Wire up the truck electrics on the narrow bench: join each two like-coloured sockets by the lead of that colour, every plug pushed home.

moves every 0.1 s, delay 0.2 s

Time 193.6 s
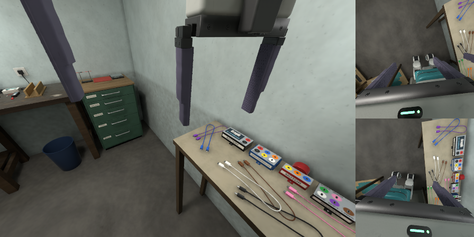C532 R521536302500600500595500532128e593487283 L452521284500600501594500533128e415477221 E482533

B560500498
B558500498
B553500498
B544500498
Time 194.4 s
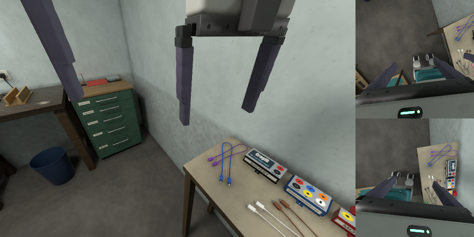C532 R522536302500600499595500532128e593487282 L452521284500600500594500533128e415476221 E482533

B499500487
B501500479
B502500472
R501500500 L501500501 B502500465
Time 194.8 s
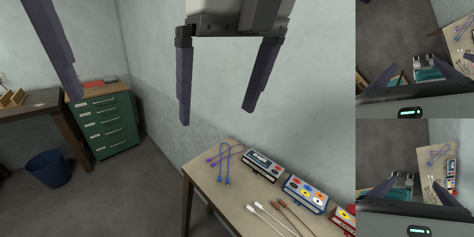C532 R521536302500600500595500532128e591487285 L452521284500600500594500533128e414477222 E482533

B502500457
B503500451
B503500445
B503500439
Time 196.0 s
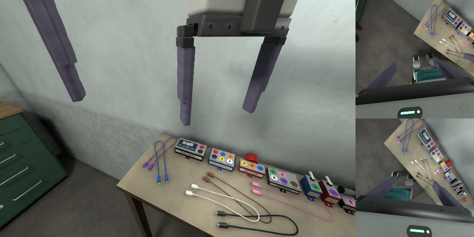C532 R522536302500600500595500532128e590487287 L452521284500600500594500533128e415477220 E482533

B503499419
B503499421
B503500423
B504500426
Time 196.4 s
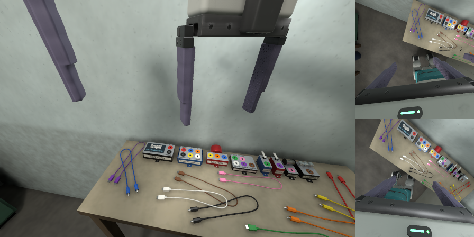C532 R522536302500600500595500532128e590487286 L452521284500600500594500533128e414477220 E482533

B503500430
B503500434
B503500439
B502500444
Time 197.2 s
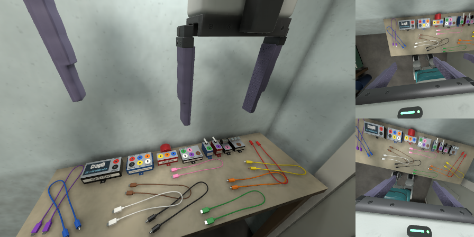C532 R522536302500600500595500532128e591487285 L452521284500600500594500533128e415477221 E482533

B501500479
B501500487
R499500500 L499500499
hold
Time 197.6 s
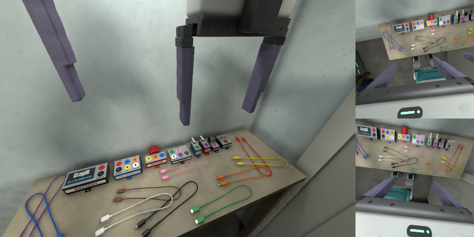C532 R522536302500600500595500532128e592487285 L452521284500600500594500533128e415477222 E482533

hold
hold
hold
E501501
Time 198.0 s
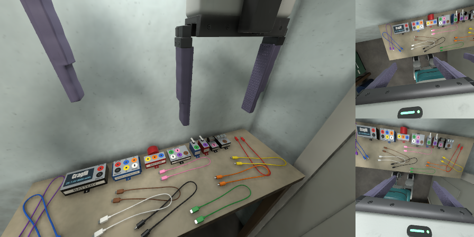C532 R521536302500600500595500532128e592487284 L452521284500600500594500533128e414477222 E482533

E515516
E538540
E558561
E561564
E543545
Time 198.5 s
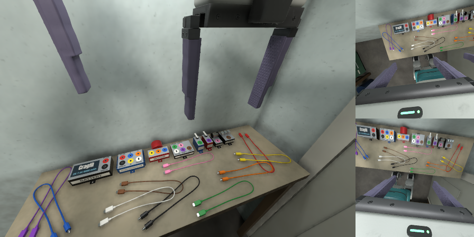C536 R526534301500600500596500527128e595485279 L455520287500600500596500527128e414475228 E485537

hold
hold
hold
hold
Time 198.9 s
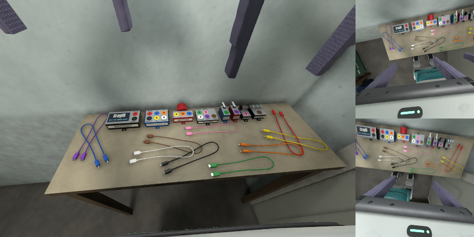C548 R541529297500600500600500506128e604481260 L469515298500600500600500506128e416470248 E497549

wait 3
R499500500500501501500
R496501500500502502500
R493502501500504504500
R489503501500506506500
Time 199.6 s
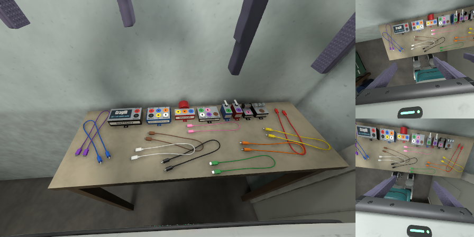C549 R541529296499600500600501504128e605480259 L469515298500600500600500505128e417470249 E498550

R485504502499509508500
R482504502499511510500e504502498
R478504502498514512500e506502496
R475502502497516515500e507504497
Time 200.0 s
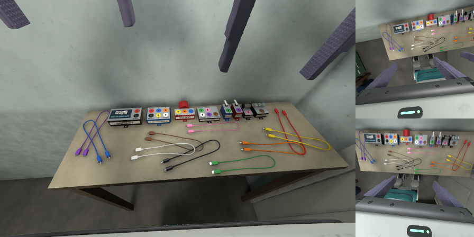C549 R537531297491600500599509495128e606481260 L469515298500600500600500505128e417470249 E498550

R472500504496518517500e509506498
R470498505494521519500e509506498
R468495506492523520500e509507497
R467490507490525522500e510508497
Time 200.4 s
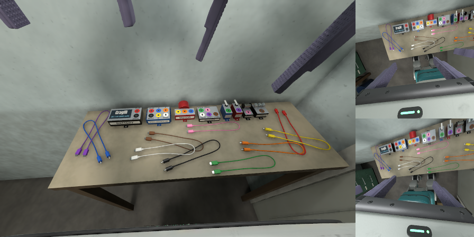C549 R526532298470595500591529471128e608483259 L469515298500600500600500505128e417470249 E498550

R467486509487527524500e511508497
R468482512484528526500e512509497
R471478516482529527500e512510497
R475473520479530528500e512511496
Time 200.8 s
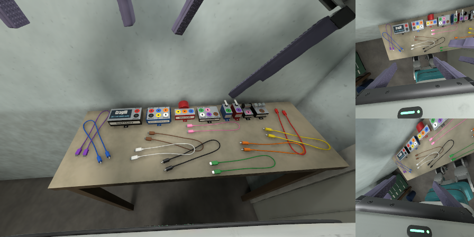C549 R511528301441581503560546434128e613486257 L469515298500600500600500505128e417470249 E498550

R480469522475530531500e512511496
R485466524472529533500
R491464527468528535500
R499464530463527538500
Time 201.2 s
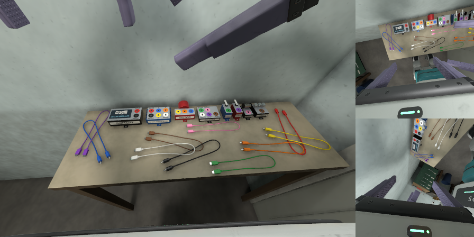C549 R500516309416552514504532405128e617490256 L469515298500600500600500505128e417470249 E498550

R509468536461527539500
R520477542459528539500
R531488546458528539500
R542501549458528538500
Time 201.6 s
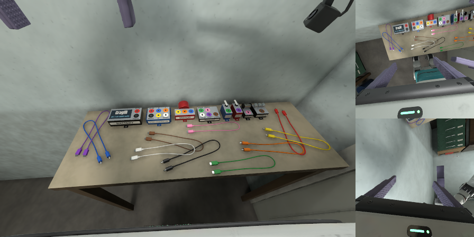C549 R499501323407515535462468413128e622496255 L469515298500600500600500505128e417470249 E498550

R550517548458529537500
R556532542459531536500
R559545534460531535500
R561557524461532533500
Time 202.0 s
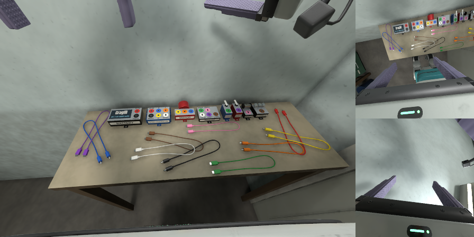C549 R516502344427500568475407473128e627501254 L469515298500600500600500505128e417470249 E498550

R561565513461533532500e506510496
R555566501462532530500
R546563491465530528500
R537560482467528525500
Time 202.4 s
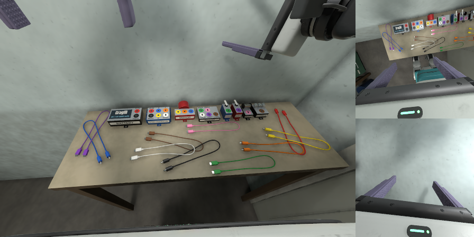C549 R543526355463521590528410533128e631508252 L469515298500600500600500505128e416470249 E498550

R531556474469527522500
R525552468470526518500
R520547463472524515500
R516541461475522512500
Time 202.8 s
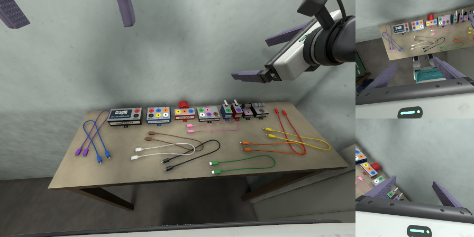C549 R560552347485557581575452546128e633513251 L469515298500600500600500505128e417470249 E498550

R513535460477520510500
R510529460478517508500
R507524463481515506500
R506519467483513504500
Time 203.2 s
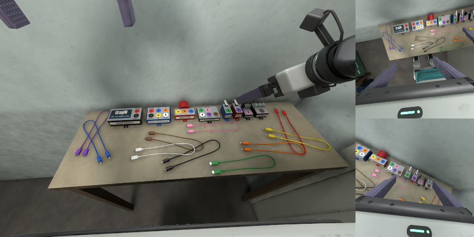C549 R568571330495582557595485529128e634515250 L469515298500600500600500505128e417470249 E498550

R504514471486510503500e501506501
R503509476489508502500
R502507482491506501500
R501504488494504501500
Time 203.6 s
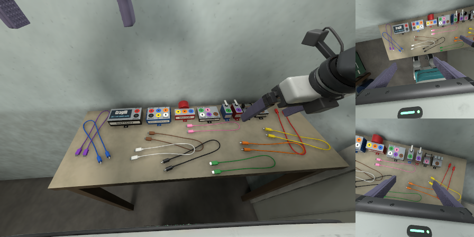C549 R571580315498594535599498511128e635517250 L469515298500600500600500505128e417470249 E498550

R501502494
hold
R500500500500500500500
hold
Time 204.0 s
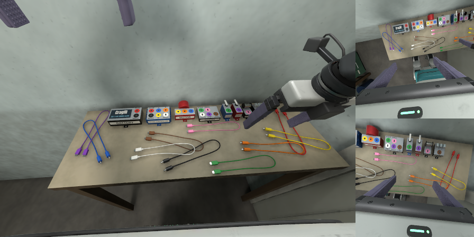C549 R572582309499597526600500505128e635518250 L469515298500600500600500505128e417470249 E498550

hold
R500500510506500500460 L493510502502500500460e486507504
R499499519512500500460e504512498 L485522504505500500460e471516508
R498498521515500500460 L476535508507500500460e462521504
R499498520514500501500 L471545510509500500500e458524497
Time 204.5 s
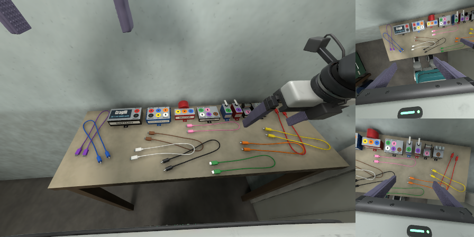C549 R571582312499595532600500505128e635518250 L467518298500600502600500505128e414471250 E498550

R500499512509500501460 L468549510510500501460e456531497
R500500504503500500460 L467550511511500501460
R500500501500500500460 L467550512511500501460
R500500500500500500460 L467550511511500501460
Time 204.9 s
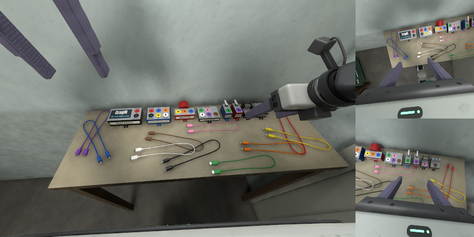C549 R571581319498588547600500505088e637523248 L454537303499599517600500505088e396483250 E498550

R500500500500500500460 L467550510511500501460
R500500500500500500460 L467550510510500501500
R500500500500500500469 L467550510510500501500
L469547510510500501500
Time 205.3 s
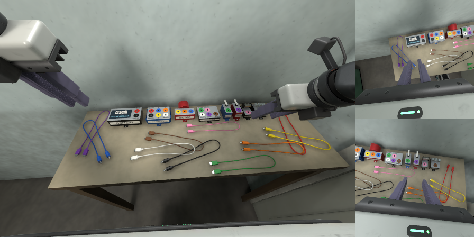C549 R571581319498588547600500505048e637523248 L440560307498594533600500505020e380498245 E498550

L475538508509500501500
L481527506506500501500e486537486
R500500500 L490514504503500501500e493522494
Le498506498
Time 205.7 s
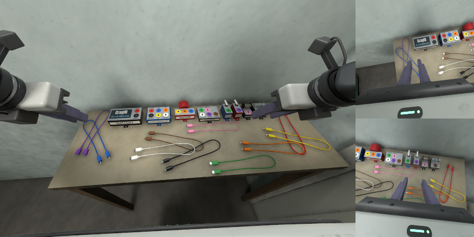C549 R571581319498588547600500505048e637523248 L428579311498589545600500505020e370518237 E498550

hold
L500499500500500500500
hold
hold
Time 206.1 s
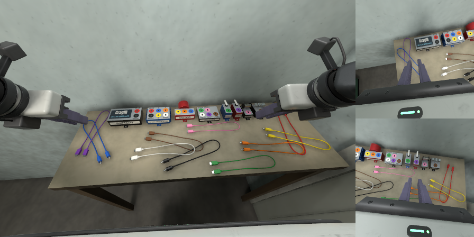C549 R571581319498588547600500505021e637523248 L426581312497588547600500505020e368524235 E498550

L500500500
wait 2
R492503501494506500500
R484506502488512500500
R478508503484516501500
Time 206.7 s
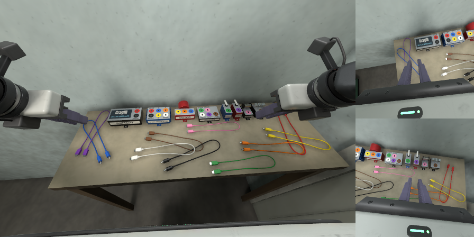C549 R571581319498589546600500504021e637523248 L426581312498588547600500505020e368524235 E498550

R476509503481519502500
R475509503481520504500
R475509503481520506500
R475509503482519508500
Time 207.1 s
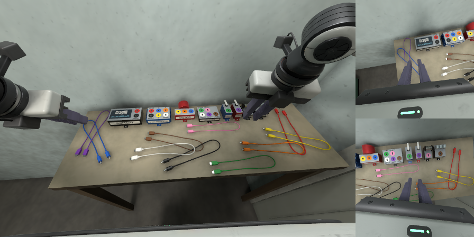C549 R561585320505598521597499478021e624510267 L426581312497588547600500505020e368524235 E498550

R475510503483519509500e478503524
R476510503483520510500
R476509504484520511500
R475510504485519513500
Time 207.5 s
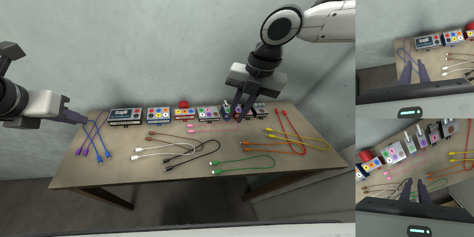C549 R550589321496600492586500449021e612509280 L426581312497588547600500505020e368524235 E498550

R475510504486519514500
R476510504487520514500
R476510504488520515500
R476510504490520517500
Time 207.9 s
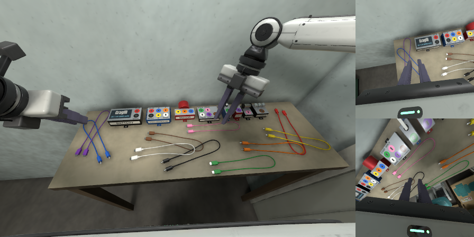C549 R539594323472592474567499426021e608516286 L426581312498588547600500505020e368524235 E498550

R477510504491520518500e513523495
R477510503492519518500e515521491
R478512503493520519500e518530488
R479514503495520519500e521538484
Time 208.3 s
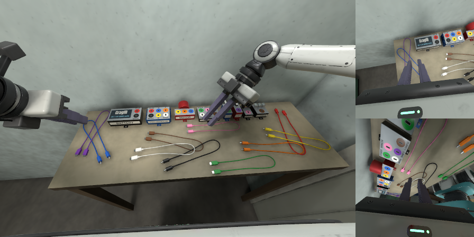C549 R528598325442577473542500409021e612526286 L426581312498588547600500505020e368524235 E498550

R482516503496519519500e520543479
R486517501498515515500e514538482
R492516500499510509500e507528488
R496510500500504505500
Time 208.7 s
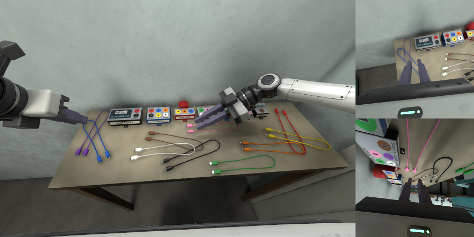C549 R520605326418555488514500401021e620542280 L426581312498588547600500505020e368524235 E498550

R499503500500501502500
hold
hold
R496506500e497506502
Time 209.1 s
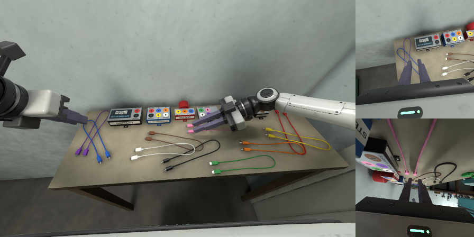C549 R518608326414550493508500400021e622549276 L426581312498588547600500505020e368524235 E498550

R493511500501498499500e494511504
R494512500e494513503
R497511500500500500500e496508502
R499508500
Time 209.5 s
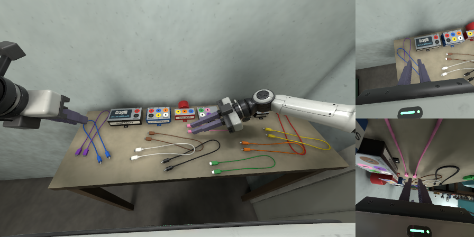C549 R516611326414551492510501400021e621552277 L426581312498588547600500505020e368524235 E498550

R499505500
hold
hold
R500500500500500500479
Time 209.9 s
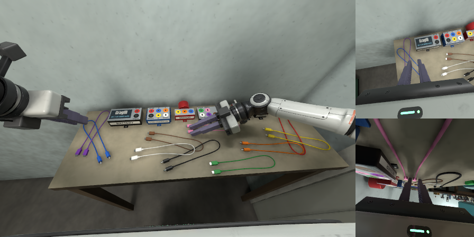C549 R516614326414550492509500400021e619554278 L426581312498588547600500505020e368524235 E498550

hold
hold
hold
hold
hold
